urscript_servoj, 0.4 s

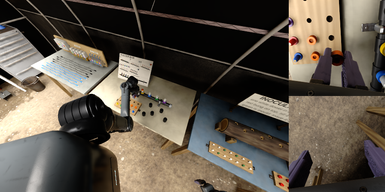R joints 7 -2 -10 92 -2 -99 12, 469 -163 925, 0 0 -100, 0 100 0, 94. L joints 13 4 77 93 -49 -106 -88, 245 616 946, 0 0 -100, 86 51 0, 21. Torso joints 596. Base. Head 73 55. Camera 181 69 1719, 16 55 -82, 96 -29 0
servoj([0.1271, -0.0278, -0.1815, 1.6011, -0.0296, -1.7309, 0.2126]) # right
rq_move(0) # right
servoj([0.2230, 0.0736, 1.3503, 1.6317, -0.8569, -1.8442, -1.5439]) # left
rq_move(197) # left
set_torso([0.596])
set_base([0.000, 0.000, 0.0000])
set_head([1.2816, 0.9577])

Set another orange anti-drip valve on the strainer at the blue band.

servoj([0.2987, 0.2061, 1.1000, 1.4378, -0.7697, -1.8254, -1.3857]) # left
rq_move(255) # left
set_base([0.000, 0.000, 0.0001])
